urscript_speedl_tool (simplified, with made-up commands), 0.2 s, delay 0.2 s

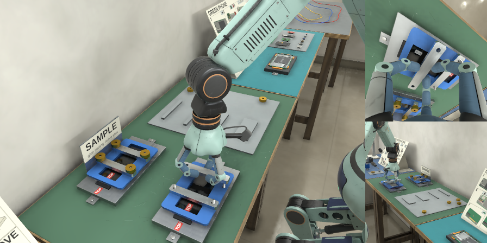R 40 506 516, -2 100 -4, -46 -5 -89, 25, tips 0 -22 132, 17 10 132, -17 10 132. Base. Camera 554, -1 56 83, 100 2 0

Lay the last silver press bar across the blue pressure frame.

speedl(in_tool([0.001, 0.000, 0.005, 0.00, 0.00, 0.00]), a=5)
rq_move(237)
set_thumb([0.000, 0.000, 0.000])
set_index([0.000, 0.000, 0.000])
set_middle([0.000, 0.000, 0.000])
set_base([0.000, 0.000, 0.00])
